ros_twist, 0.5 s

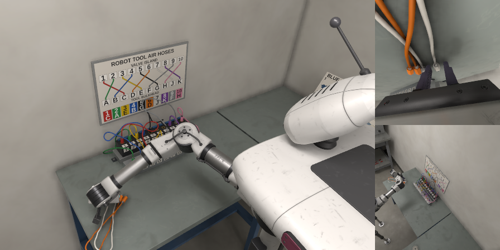R 713 392 19, 56 -23 -79, 39 92 0, 30. Base. Camera -142 542 1025, 69 -41 -60, -47 -88 6

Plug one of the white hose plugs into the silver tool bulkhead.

twist: {linear: {x: -0.002, y: -0.002, z: 0.000}, angular: {x: 0.00, y: 0.00, z: 0.00}}
gripper: {position: 0.000}
cmd_vel: {linear: {x: 0.000, y: 0.000}, angular: {z: 0.000}}
